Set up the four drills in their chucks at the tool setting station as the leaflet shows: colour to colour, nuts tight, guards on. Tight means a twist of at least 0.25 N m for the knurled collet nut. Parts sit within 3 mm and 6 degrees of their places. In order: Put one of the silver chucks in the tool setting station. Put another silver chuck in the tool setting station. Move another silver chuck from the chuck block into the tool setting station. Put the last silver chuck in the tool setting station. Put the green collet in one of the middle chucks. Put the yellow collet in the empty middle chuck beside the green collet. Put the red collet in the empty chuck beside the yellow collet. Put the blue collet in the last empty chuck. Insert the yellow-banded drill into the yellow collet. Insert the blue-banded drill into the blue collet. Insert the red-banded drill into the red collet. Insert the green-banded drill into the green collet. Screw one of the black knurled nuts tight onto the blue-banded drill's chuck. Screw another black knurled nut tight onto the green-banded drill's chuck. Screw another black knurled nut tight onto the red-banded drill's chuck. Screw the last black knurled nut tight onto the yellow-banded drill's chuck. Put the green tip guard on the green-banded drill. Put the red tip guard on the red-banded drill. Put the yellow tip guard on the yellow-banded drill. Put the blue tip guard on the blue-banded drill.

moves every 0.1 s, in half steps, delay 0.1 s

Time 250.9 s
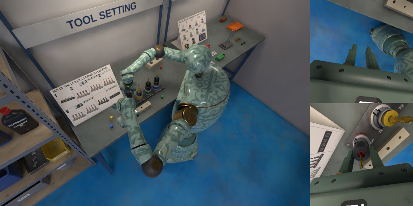C557 R467738423500600501599500487040e518674473 L475709346500600500573500569024e507674283

R502500500500608500500
R502500498500608500500
R502500498500606502500
R502500498500606502500e498522502
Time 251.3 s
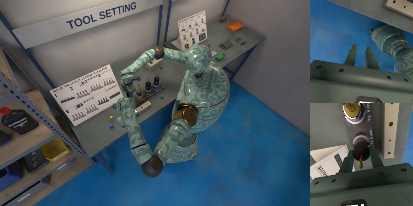C557 R467738424501600501558500418040e518676473 L475709346500600500573500569024e507674283

R502500498498606502500
R502500498498606502500
R502500498498606500500
R502500498500608500500
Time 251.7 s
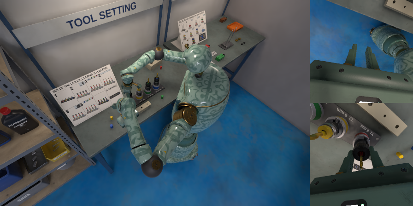C557 R467738424501600500481500402040e518680474 L475709346500600500573500569024e507674283

R502500498500608500500
R502502498500606500500
R502502498498602502500
R502502498500582500500
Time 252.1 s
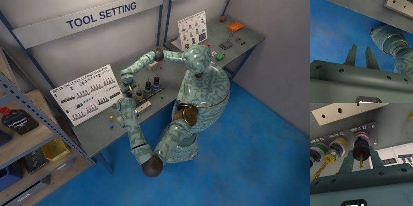C557 R467738424501600500415501447040e518683474 L475709346500600500573500569024e507674283

R502502498500558500500
R502500498500536500500
R502502498498520500500
R502502498498516500500
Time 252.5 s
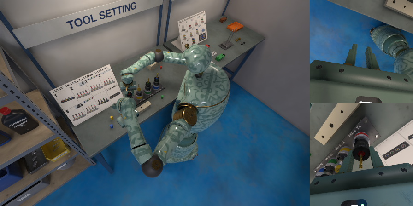C557 R467738424501600500401501484040e518685474 L475709346500600500573500569024e507674283

R502500498500516500500
R501500496500514500500
R502500498500514500500
R502502498500514500500
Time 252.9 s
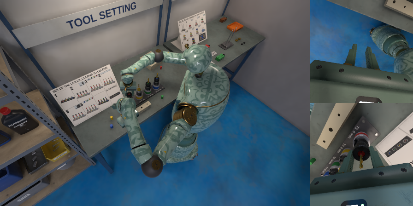C557 R467738424500600500400500496040e518685474 L475709346500600500573500569024e507674283

R502502498498516500500
R502502498498516500500
R502500498500514500500
R501500496500514500500
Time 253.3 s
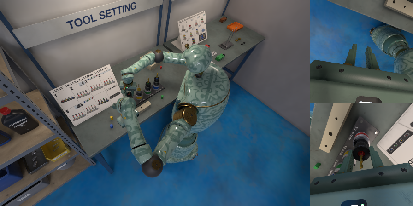C557 R468738424500600500400500509040e518686475 L475709346500600500573500569024e507674283

R502500498500514500500
R502502498500514500500
R502502498498516498500
R502502498498516498500
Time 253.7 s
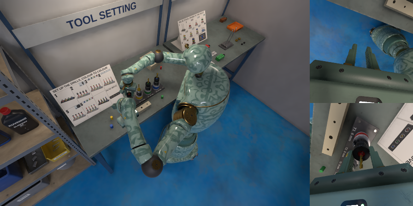C557 R468738424500600500402500520040e518686474 L475709346500600500573500569024e507674283

R502500498500516500500
R501500496500516500500
R501500496500516500500
R502502498500514500500e500512498
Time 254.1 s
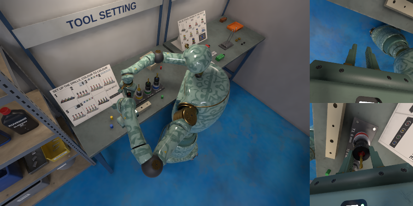C557 R468738424500600500405500532040e518687474 L475709346500600500573500569024e507674283

R502502498500514500500
R502502498498512500500
R502502498498508500500
R500502498500506498500
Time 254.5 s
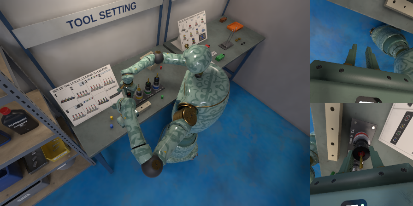C557 R468738424500600500409500541040e518689474 L475709346500600500573500569024e506674283

R499500496500506498500
R502500498500506500500
R502502498500506500500
R502502498500506500500
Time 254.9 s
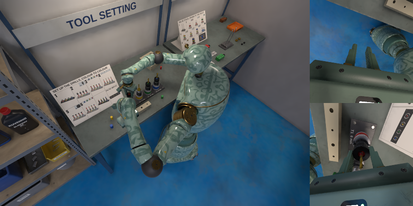C557 R468738424500600500410500544040e518689474 L475709346500600500573500569024e506674283

R502502498500506500500
R502502498500508500500
R502502498500508500500
R502502498500506500500
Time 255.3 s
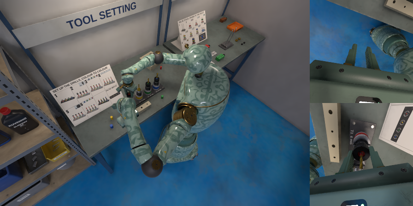C557 R468738424500600500412500548040e518689474 L475709346500600500573500569024e506674283

R500500500500500500500
hold
hold
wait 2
R502498500500498500516
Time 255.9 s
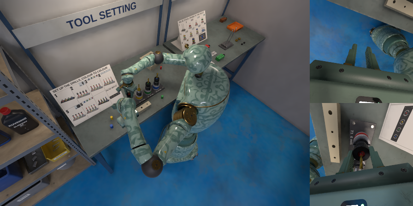C557 R467738424500600500413500549040e518689474 L475709346500600500573500569024e507674283

hold
hold
R500500500
hold
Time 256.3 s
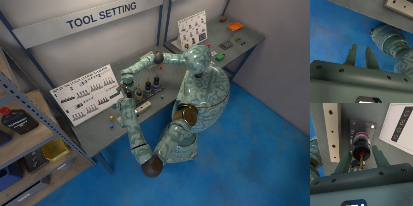C557 R468738424500600500412500548056e518689474 L475709346500600500573500569024e507674283

hold
hold
R502486500
R502472500
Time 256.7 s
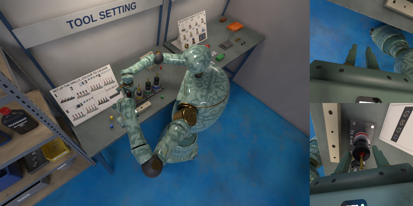C557 R467738424500600500412500548056e518689474 L475709346500600500573500569024e506674283

R502458500
R502448500
R500442500
R500442500
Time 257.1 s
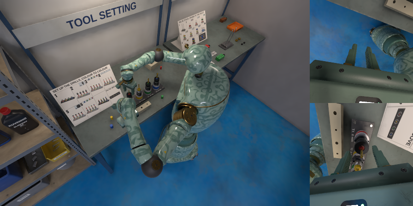C557 R468728424500600500412500548056e518683474 L475709346500600500573500569024e506674283

R502448500
R502456500
R502474500
hold
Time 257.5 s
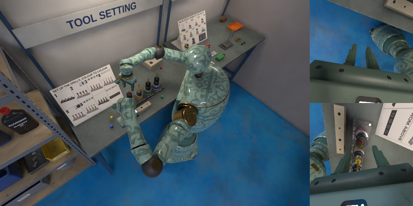C557 R468718424500600500412500548056e518676473 L475709346500600500573500569024e506674283

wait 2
B500502497
B500508487
B501517472
B502526459
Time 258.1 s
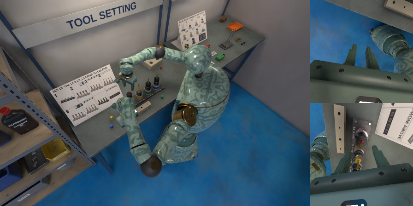C557 R468718424500600500413500549056e519675473 L474709347500600500574500567024e504674283

R498500498 B503532448
B504538438
B504542432
B504543429
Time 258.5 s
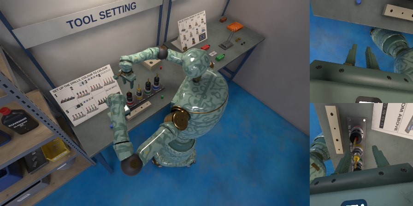C557 R467718431500600500422500562056e525675471 L461709353500600500583500555024e481674286

B504543429
B504542432
B503538439
B503532449
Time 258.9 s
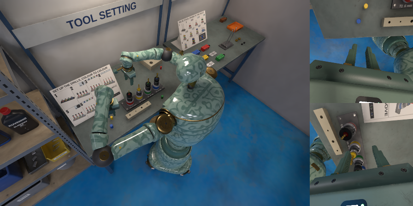C557 R468718439500600500437500577056e533675466 L446709365500600500593500536024e451674295

B502524461
B501516474
B500507488
hold
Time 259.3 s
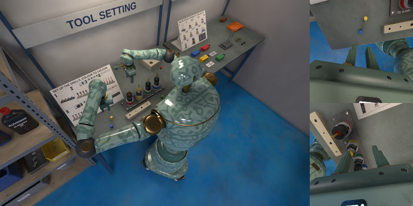C557 R469718444500600500447500585056e537675463 L438709373500600500597500524024e434674303

hold
hold
hold
hold
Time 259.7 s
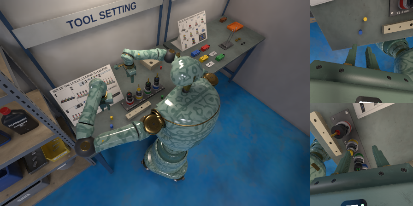C557 R469718445500600500447500585056e538675463 L438709373500600500597500524024e434674303

hold
R515488505500494500510
R533476512500484500500
R562476522500474500500
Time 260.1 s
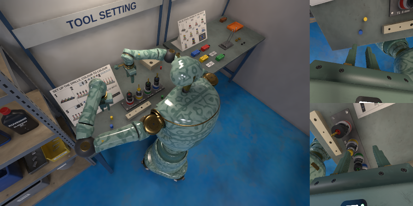C557 R470717445500600500446500584066e538674464 L438709373500600500597500524024e434674303

R590482532500464500500
R611490540500454498500
R619494543500446498500
R622498544500442498500
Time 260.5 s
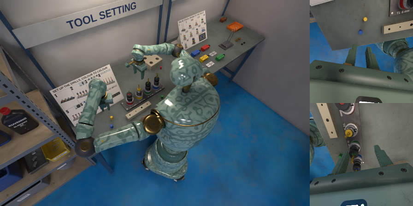C557 R488713452499600501425499567066e554672477 L438709373500600500597500524024e434674303

R622500544500440498500
R622502544499438496500
R623504544499434496500
R623504544500432498500
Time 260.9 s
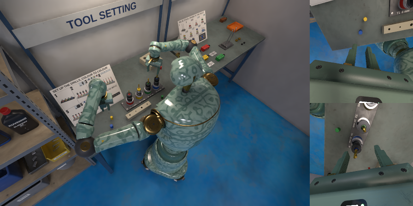C557 R514713461499600501404499527066e580671488 L438709373500600500597500524024e434674303

R623506544500432498500
R622508544500432498500
R622512544500432498500
R622514544500430498500
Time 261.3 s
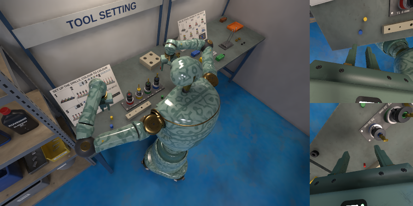C557 R541715471499600500403499476066e610671489 L438709373500600500597500524024e434674303

R622516544500430498500
R620520545502430498500
R619526543502432498500
R619532543500434498500
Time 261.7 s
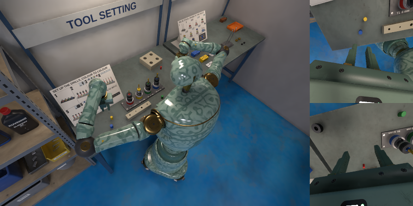C557 R567719481499600500429499430066e639675479 L438709373500600500597500524024e434674303

R617538543500434498500
R615546542502436498500
R611556540502438498500
R603568536502442498500
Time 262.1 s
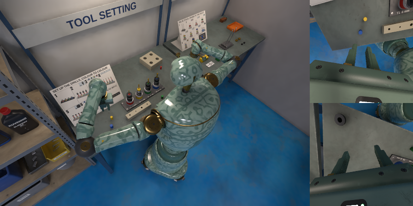C557 R592727490499600500471499404066e658684463 L438709373500600500597500524024e434674303

R592582532502446498500
R571592526502452498500e523514463
R549594518502458500500e512512479
R525576511502470500500e505506495
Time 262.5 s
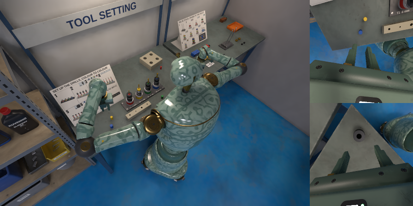C557 R611744497500600500512500401066e666688451 L438709373500600500597500524024e434674303

R511552502500482500500e500500502
R504528499e499500504
R502508500502498500500e500502502
Re502502498
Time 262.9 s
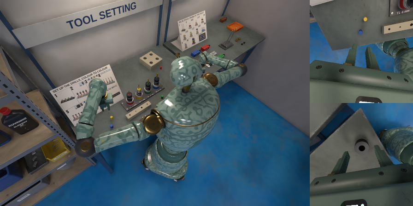C557 R615757498499600499527499404066e666688450 L438709373500600500597500524024e434674304

hold
R500502500
R500516498
R501530496
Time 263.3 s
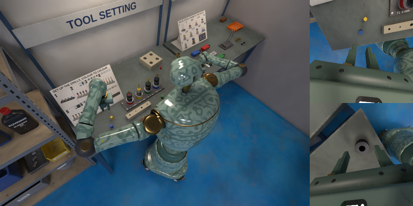C557 R615757498500600500528500404066e666689450 L438709373500600500597500524024e434674304

R502534498
R502532500
R500520500
R500506500500500500460
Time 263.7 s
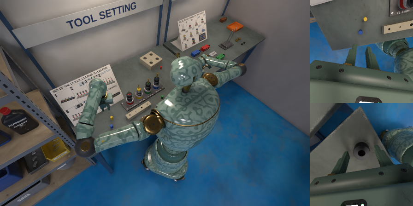C557 R615764498500600500527500404066e666689451 L438709373500600500597500524024e434674304

R502500498500500500460
R500500498500500500460
R500500500500500500490
R500500500500500500490
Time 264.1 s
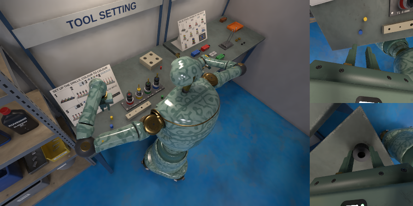C557 R615765498500600500528500404040e666688452 L438709373500600500597500524024e434674304

R500500500500500500490
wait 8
R498482500500498500500
R498460498500492500500
R491432494500482500500e507498493
R478410490500470500500e502498498
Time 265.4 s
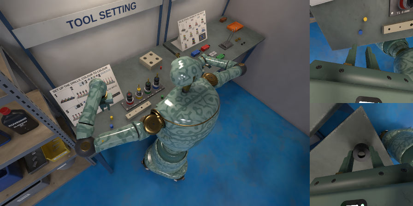C557 R614761498500600500530500405040e666688451 L438709373500600500597500524024e434674304

R458400482500462500500e495494513
R439400474498456500500
R424410467498452498500
R412424459500450498500
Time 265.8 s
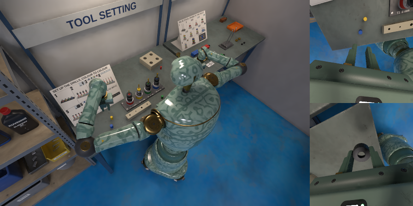C557 R606740494499600500555501416040e665687453 L438709373500600500597500524024e434673303

R403436455500448500500
R396446452498446500500
R394454451498444500500
R392462451498442502500
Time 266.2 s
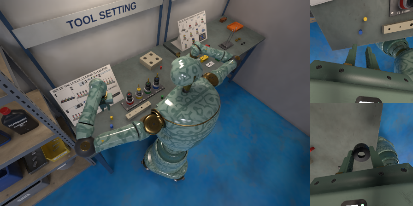C557 R586726484501600500582500443040e654682467 L438709373500600500597500524024e434673303

R389468449498442502500
R387472448500440500500e385464567 Le502500500
R387476446500440500500
R387480448498442502500
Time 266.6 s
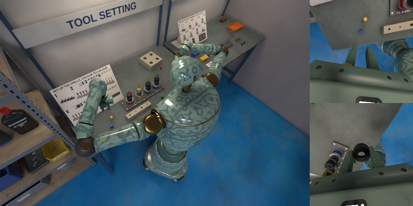C557 R562719474501600500599499484040e632675483 L438709373500600500597500524024e434673303

R387482448498442502500
R387486446498442502500
R385490446500442502500
R385492446500444502500
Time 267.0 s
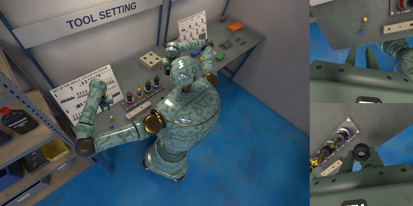C557 R537715462501600500596499528040e603669490 L438709373500600500597500524024e434673303

R385492446500446502500
R387494446500448502500
R387496448500450502500
R387500448498454502500
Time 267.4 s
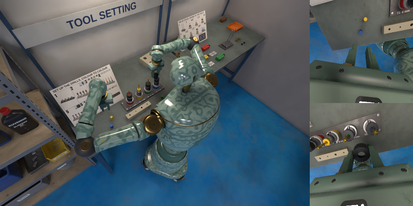C557 R513714451501600500577499564040e575664485 L438709373500600500597500524024e434673303

R394504451498458502500
R407508456500464502500
R434514469500476502500
R461518481501486504500
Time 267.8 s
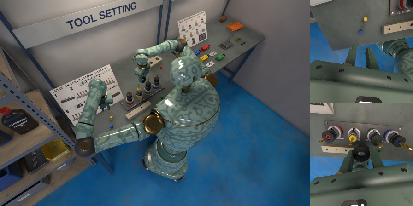C557 R490715441501600500553500585040e553662474 L438709373500600500597500524024e434673303

R484514493
R496504499500498500500
hold
hold
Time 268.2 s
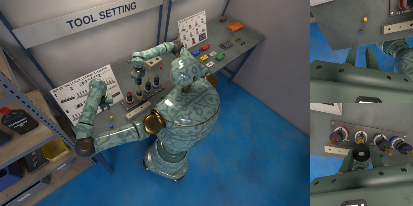C557 R485717438500600500547500588040e549663471 L438709373500600500597500524024e434673303

R501518496500500502500
R503540493e495534507
R503554495
R502556500
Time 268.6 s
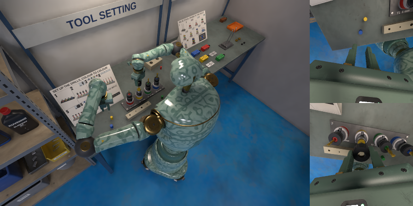C557 R485722437500600500547500588040e548667472 L438709373500600500597500524024e434673303

R500552500
R502542500
R502524500
hold
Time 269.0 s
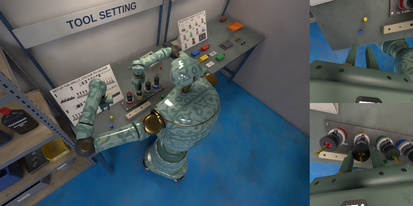C557 R485733437500600500547500588040e548674473 L438709373500600500597500524024e434674303

hold
hold
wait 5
R502504498
R502508498
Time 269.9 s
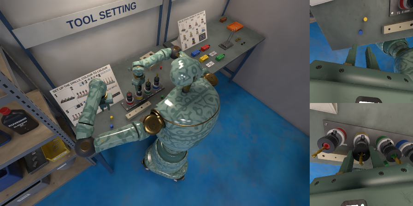C557 R485734437500600500547500588040e548675473 L438709373500600500597500524024e434674303

hold
R500502500
R500502500
R502502500
